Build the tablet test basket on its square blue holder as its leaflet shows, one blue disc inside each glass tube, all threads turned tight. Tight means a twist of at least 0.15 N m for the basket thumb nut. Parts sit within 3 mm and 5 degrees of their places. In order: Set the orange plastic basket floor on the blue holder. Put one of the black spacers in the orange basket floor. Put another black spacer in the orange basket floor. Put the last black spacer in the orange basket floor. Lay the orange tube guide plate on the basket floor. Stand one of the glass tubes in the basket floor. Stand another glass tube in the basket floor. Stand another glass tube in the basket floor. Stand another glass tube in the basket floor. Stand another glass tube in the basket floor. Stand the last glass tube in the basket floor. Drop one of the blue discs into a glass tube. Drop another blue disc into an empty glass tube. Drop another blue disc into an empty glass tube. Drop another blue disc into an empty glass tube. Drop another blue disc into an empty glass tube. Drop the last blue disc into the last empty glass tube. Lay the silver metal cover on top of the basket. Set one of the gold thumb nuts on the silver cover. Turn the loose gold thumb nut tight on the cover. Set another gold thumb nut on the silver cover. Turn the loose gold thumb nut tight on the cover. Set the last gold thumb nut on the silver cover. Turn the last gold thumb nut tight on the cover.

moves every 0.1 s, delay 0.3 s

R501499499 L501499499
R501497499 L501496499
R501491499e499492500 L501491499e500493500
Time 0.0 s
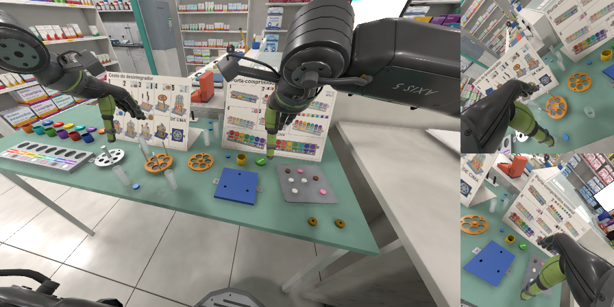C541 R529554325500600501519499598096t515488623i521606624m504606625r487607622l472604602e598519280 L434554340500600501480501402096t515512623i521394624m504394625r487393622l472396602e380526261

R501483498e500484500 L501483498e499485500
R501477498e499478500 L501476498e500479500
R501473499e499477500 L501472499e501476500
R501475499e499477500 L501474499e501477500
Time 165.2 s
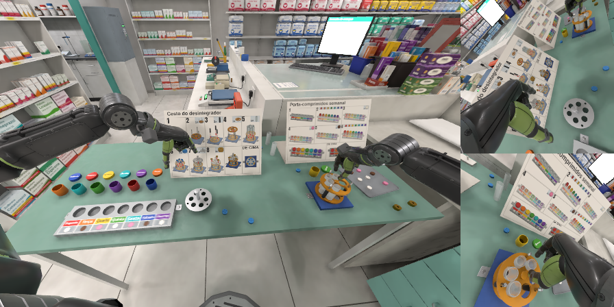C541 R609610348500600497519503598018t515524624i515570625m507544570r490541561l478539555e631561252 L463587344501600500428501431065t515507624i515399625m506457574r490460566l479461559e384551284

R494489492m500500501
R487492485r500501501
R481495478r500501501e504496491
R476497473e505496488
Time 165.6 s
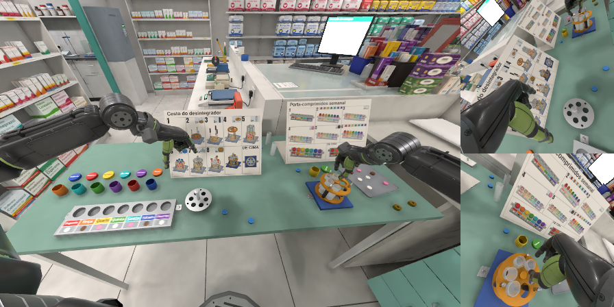C541 R609608348500600497519503598018t515524624i515570625m506543573r490539565l479539559e631560252 L463587344501600500428501431065t515507624i515399625m506457574r490460566l479461559e384551284

R479501475e504497490
R485505482e502501494
R492506490
R497508496
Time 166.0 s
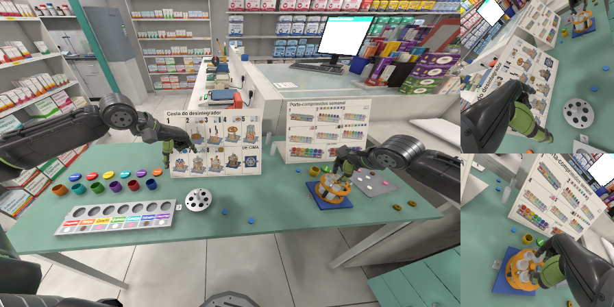C541 R601606339500600498519502598018t515524624i515570625m506543574r490540566l478539559e633559248 L463587344501600500428501431065t515507624i515399625m506457574r490460566l479461559e384551284

R500506501
R500502504
R499499504
R499498503
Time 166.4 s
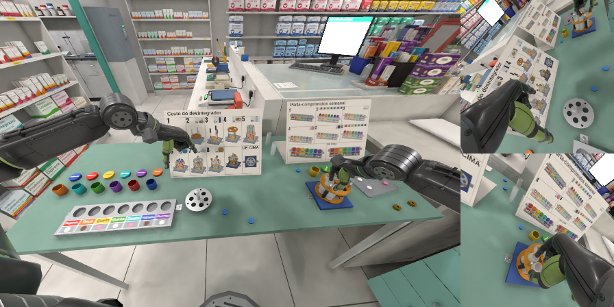C541 R597609335500600498519502598018t515524624i515570625m506543574r490540566l478539559e633560246 L463587344501600500428501431065t515507624i515399625m506457574r490460566l479461559e384551285

hold
R500498499
R501499494
R501499488
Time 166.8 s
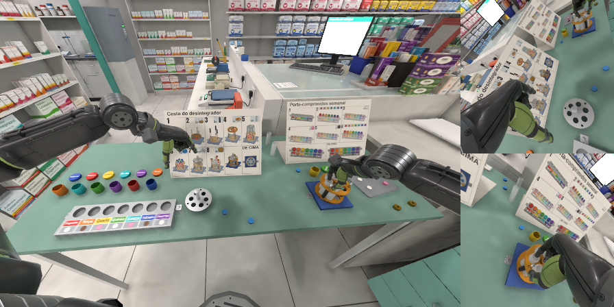C541 R597610337500600497519503598018t515524624i515570625m506543574r490540566l478539559e633560247 L463587344501600500428501431065t515507624i515399625m506457574r490460566l479461559e384551285

R501499488
R501499493
R500499497
hold
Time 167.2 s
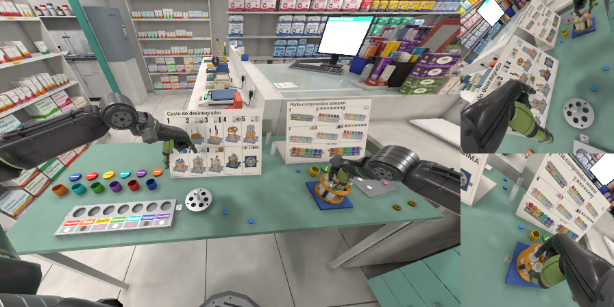C541 R597610334500600498519502598018t515524624i515570625m506543574r490540566l478539559e633560245 L463587344501600500428501431065t515507624i515399625m506457574r490460566l479461559e384551284

R500499502
R499499505
R497499504
R495499501
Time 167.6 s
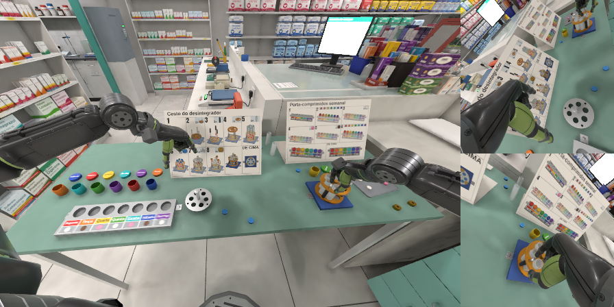C541 R598610333500600498519502598018t515524624i515570625m506543574r490540566l478539559e634560244 L463587344501600500428501431065t515507624i515399625m506457574r490460566l479461559e384551285

R495499499
R496499498
hold
R500499499
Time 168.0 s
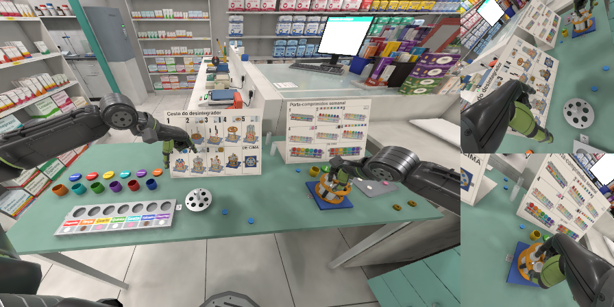C541 R597610335500600497519503598018t515524624i515570625m506543574r490540566l478539559e633560246 L463587344501600500428501431065t515507624i515399625m506457574r490460566l479461559e384551284

R505499500
R510499500
R510499500
R507499500
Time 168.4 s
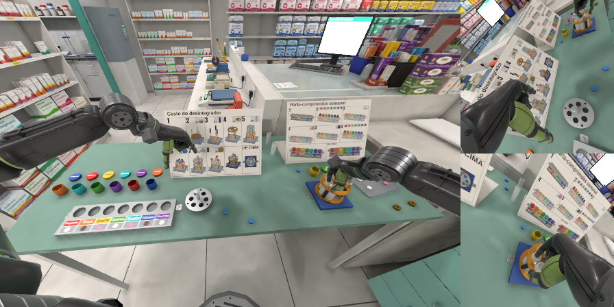C541 R596610334500600498519502598018t515524624i515570625m506543574r490540566l478539559e633560246 L463587344501600500428501431065t515507624i515399625m506457574r490460566l479461559e384551285

hold
hold
R496499498
R493499498
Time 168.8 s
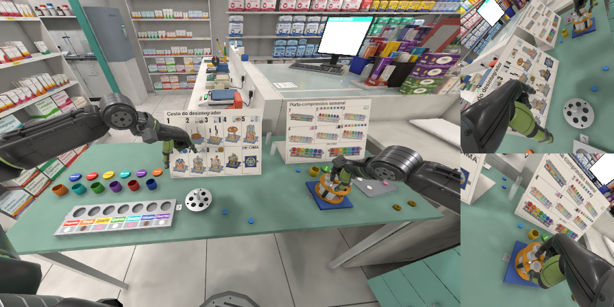C541 R599610335500600497519503598018t515524624i515570625m506543574r490540566l478539559e633560245 L463587344501600500428501431065t515507624i515399625m506457574r490460566l479461559e384551285

R494499498
hold
hold
R499492499 L503495495
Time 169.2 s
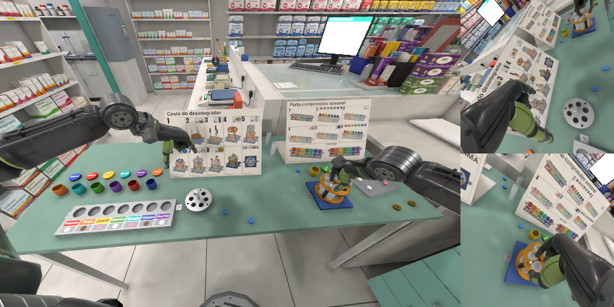C541 R598610335500600498519502598018t515524624i515570625m506543574r490540566l478539559e633560245 L463587344501600500428501431065t515507624i515399625m506457574r490460566l479461559e384551285

R498484498500498500500 L506491489
R491473497501493500500 L512494480
R485464495501488500500t500494501i500505500 L517500473
R480457493501484500500e500485502 L517503473
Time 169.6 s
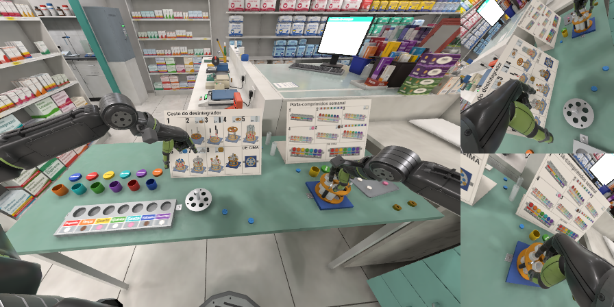C541 R597609335500600497519503598018t515524624i515570625m506543574r490540566l478539559e633560246 L463586344501600500428501431065t515507624i515399625m506457574r490460566l479461559e384551285

R478456493501482500500e498484503 L513504478
R478456494501482501500e498486505 L510504484
R479462494500483501500e497489507 L506503490
R482468495500486500500 L503501494
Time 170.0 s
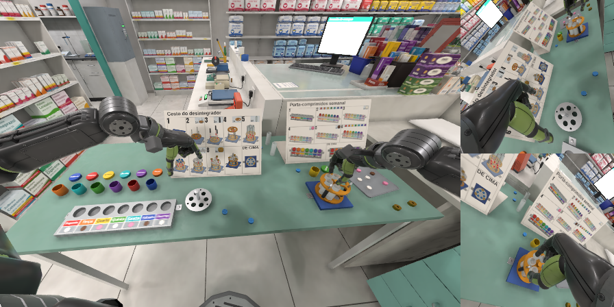C541 R592596333500600499503501600024t515520625i515574625m506543574r490540566l478539559e634556246 L469586334501600500428501431065t515507624i515399625m506457574r490460566l479461559e384551285

R485474495501488500500
R489480496501492500500
R493487497501495500500
R497494498500497500500
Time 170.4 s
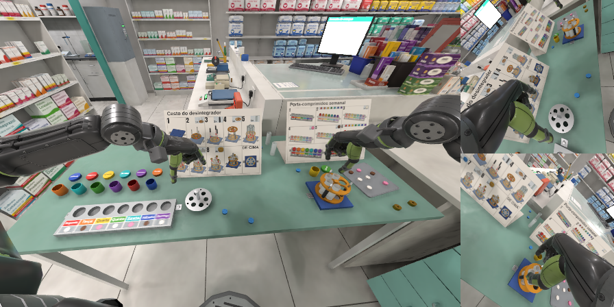C541 R583579331500600500478501598026t515518625i515575625m506543574r490540566l478539559e632550248 L473587330501600500428501431065t515507624i515399625m506457574r490460566l479461559e385551285

hold
hold
hold
hold
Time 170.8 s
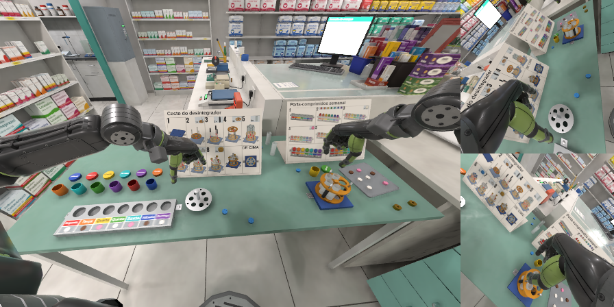C541 R580573330501600501469500595026t515518625i515575625m506543574r490540566l478539559e632549250 L473587330501600500428501431065t515507624i515399625m506457574r490460566l479461559e385551285

L499499499
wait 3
B502499502
B509495510
B519490520
B529484530
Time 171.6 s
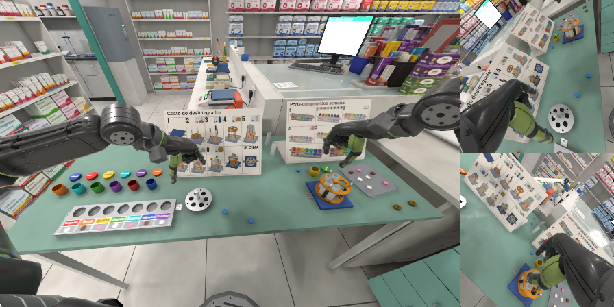C541 R580573330501600501469500595026t515518625i515575625m506543574r490540566l478539559e632549250 L472587330501600500428501431065t515507624i515399625m506457574r490460566l479461559e384551285

B538480539
B546477547
B552474552
B555473555
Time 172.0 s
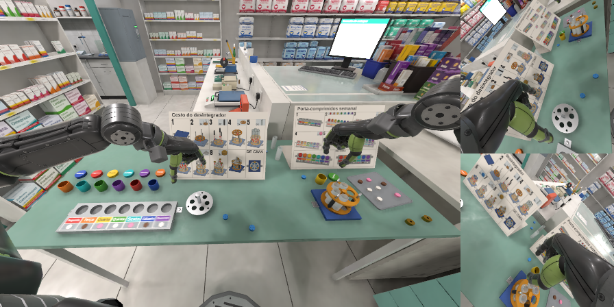C541 R580572331501600501469499595026t515518625i515575625m506543574r490540566l478539559e632549248 L473587330501600501428501431065t515507624i515399625m506457574r490460566l479461559e385551287

B556473557
B555473557
B552474553
B548476549
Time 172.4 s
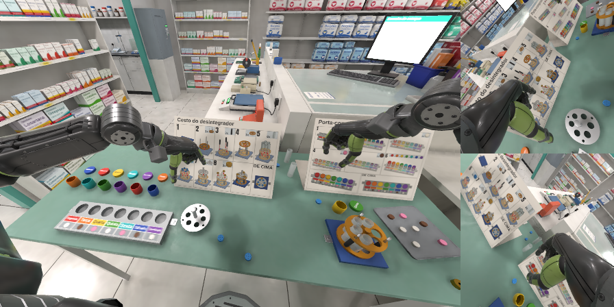C541 R580573330500600501469500595026t515518625i515575625m506543574r490540566l478539559e630549245 L472587330501600500428501431065t515507624i515399625m506457574r490460566l479461559e383551286

B541479543
B533483535
B524487525
B514493514
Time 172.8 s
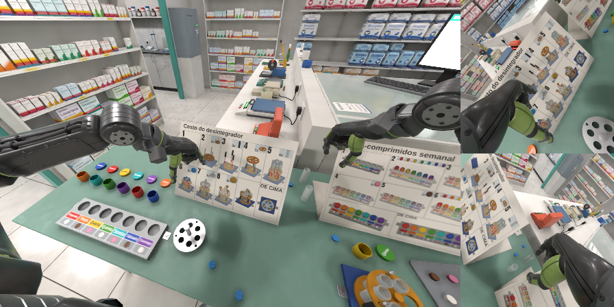C542 R579573330500600500469500595026t515518625i515575625m506543574r490540566l478539559e630549245 L472587329501600500428500431065t515507624i515399625m506457574r490460566l479461559e383551284

hold
hold
hold
hold
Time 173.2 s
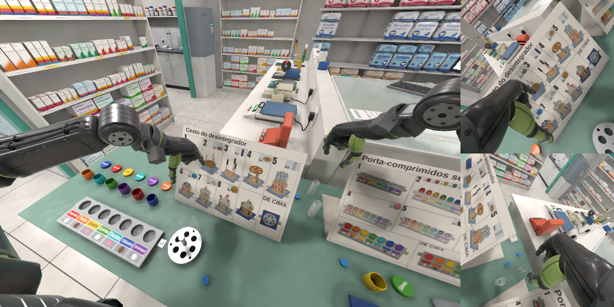C542 R579573329500600500469500595026t515518625i515575625m506543574r490540566l478539559e631548248 L472587329501600500428500431065t515507624i515399625m506457574r490460566l479461559e383551283

R501501502
hold
hold
L499499498
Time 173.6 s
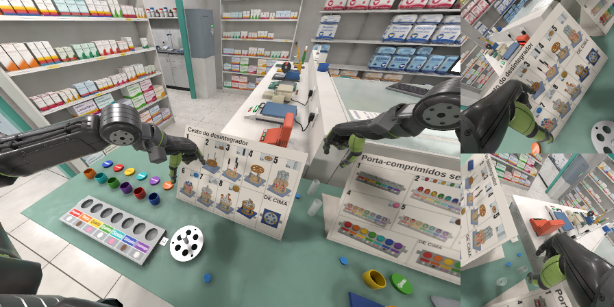C541 R580573330501600501469500595026t515518625i515575625m506543574r490540566l478539559e632549250 L473587330501600500428501431065t515507624i515399625m506457574r490460566l479461559e385551286

hold
hold
R500505502501499497500
R500513505502498493500
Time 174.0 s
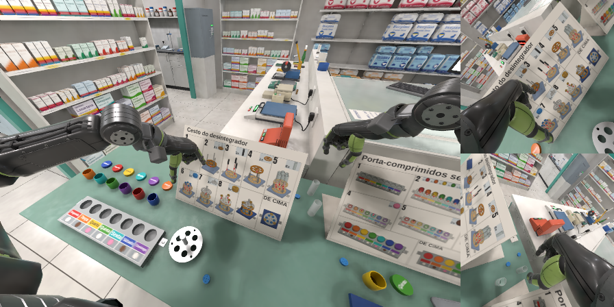C541 R579573330501600500469500595026t515518625i515575625m506543574r490540566l478539559e632549249 L472587330501600500428501431065t515507624i515399625m506457574r490460566l479461559e384551285

R500521507504497490500
R500526508505497488500
R501529508505497486500
R502532508506496485500
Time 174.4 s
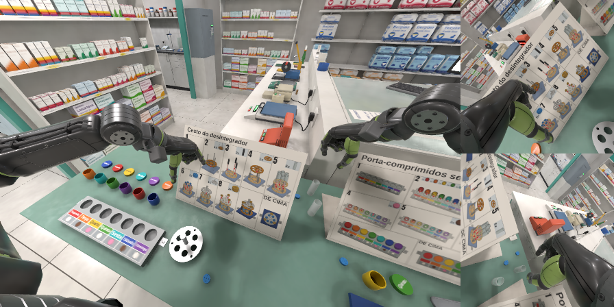C541 R580577332507600503467500594026t515518625i515575625m506543574r490540566l478539559e631549251 L472587330501600500428501431065t515507624i515399625m506457574r490460566l479461559e384551285

R504534508507496485500
R503535507507496485500
R502533505507496486500
R502531504506496487500e497511505
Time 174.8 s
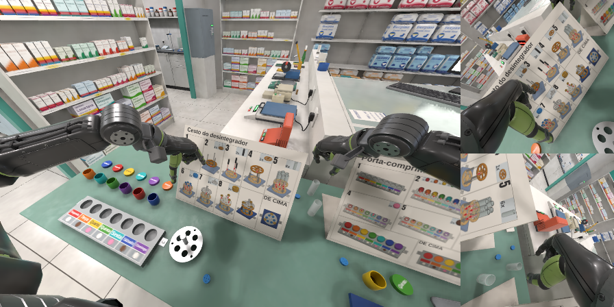C541 R582590336527596511462500593026t515518625i515575625m506543574r490540566l478539559e631553253 L472587330501600500428501431065t515507624i515399625m506457574r490460566l479461559e384551285

R502526503506497489500e497508505
R501522502505498490500
R500517500503499494500
R500511500502499497500
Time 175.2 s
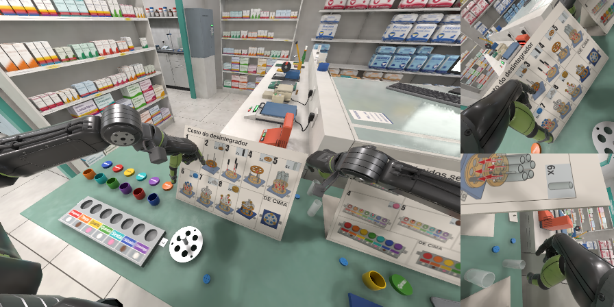C541 R583605339545587522457500590026t515518625i515575625m506543574r490540566l478539559e629559256 L472587330501600500428501431065t515507624i515399625m506457574r490460566l479461559e384551285

R501507499
R501502499
hold
hold
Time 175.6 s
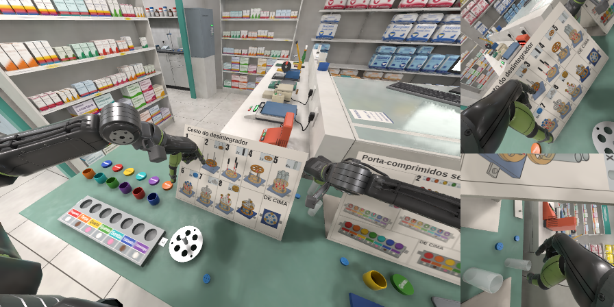C541 R584610340552582526456500590026t515518625i515575625m506543574r490540566l478539559e628561257 L472586330501600500428501431065t515507624i515399625m506457574r490460566l479461559e385551285

hold
R503504501500500499500
R506509503
R507511503
R507510502
R506508502
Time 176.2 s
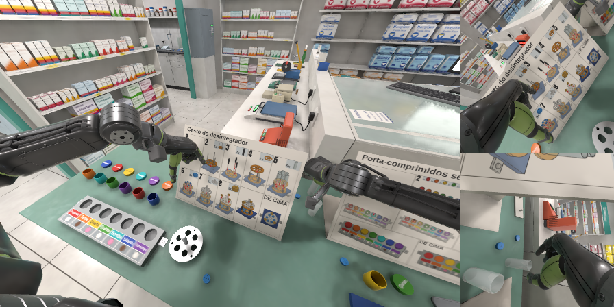C541 R584611341552581526456500590026t515518625i515575625m506543574r490540566l478539559e628562257 L472587330501600500428501431065t515507624i515399625m506457574r490460566l479461559e385551285

R505505501501500500500
R502502500
hold
hold
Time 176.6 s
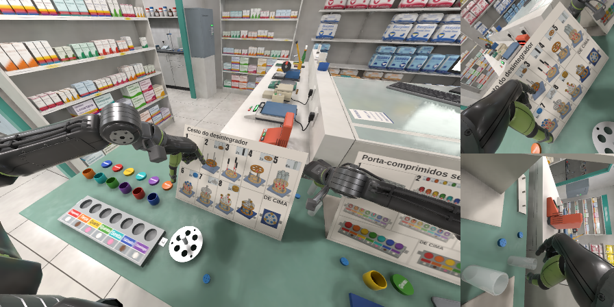C541 R587616342552581526456500590026t515518625i515575625m506543574r490540566l478539559e628564257 L472587330501600500428501431065t515507624i515399625m506457574r490460566l479461559e384551285

Rt500507500i500494500
Ri500488500
Rt500507500
Rt500506500i500494500
Rt500505500i500498500
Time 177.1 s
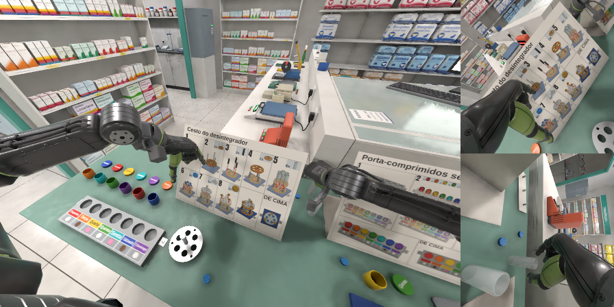C541 R588617342552581527455499590024t515520625i515574625m506543574r490540566l478539559e629564256 L472587330501600500428501431065t515507624i515399625m506457574r490460566l479461559e384551285

Rt500503499i500496499
Rt501506498i501491498m500500498r500500497l500500498
Rt501507498i502490497m500500497l501500497
Rt501509498i502490498m500500497r500500497
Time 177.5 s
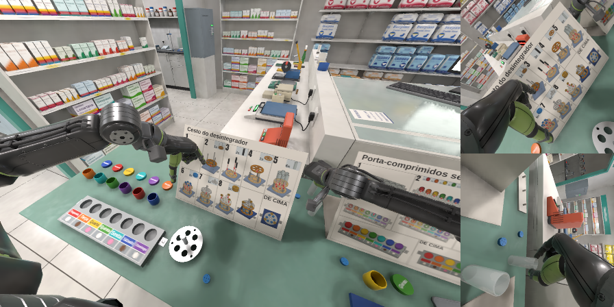C541 R588617342552581527455499590012t515527625i515565626m506543574r490540566l478539559e629564256 L472587330501600500428501431065t515507624i515399625m506457574r490460566l479461559e384551285

Rm500500497r500500497l501501498
Rm500500497r500500497l501500498
Rm500500497r500500497l500500498
Rt501508498i500493498m500500497r500500497l500500498
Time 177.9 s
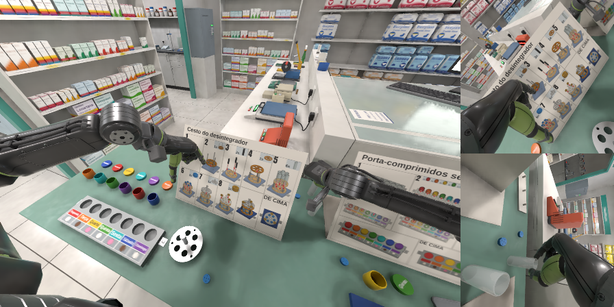C541 R588617342552581527455499590011t515527624i516563625m506543571r490540563l479539557e629564256 L472587330501600500428501431065t515507624i515399625m506457574r490460566l479461559e384551285

R500498499t501506499i500495499m500500497r500501498
R500492498499500501500t501505499i500496499m500501498l500501499
R499483497499500503500t500504499i500496499m500500501r499501501l500500501
R498469495497500507500i500497499m500500502
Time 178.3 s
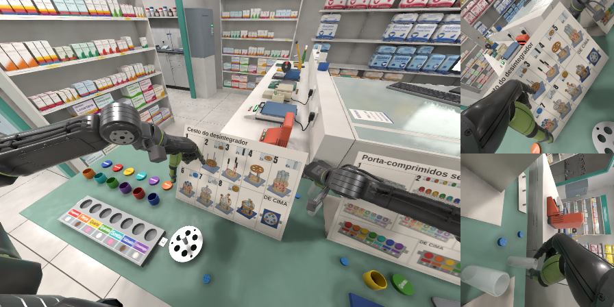C541 R588617343552581527455499590011t515527625i516562626m506544568r490540560l479540554e629564256 L472587330501600500428501431065t515507624i515399625m506457574r490460566l479461559e384551285

R496458493494500511500t500503500m500500503r500500502l500499502
R495450492493500514500m500500503r500500502l500500502
R495447491493500515500t501505499i501495498e503476494 Le501500501
R495446491492500516500m500500501
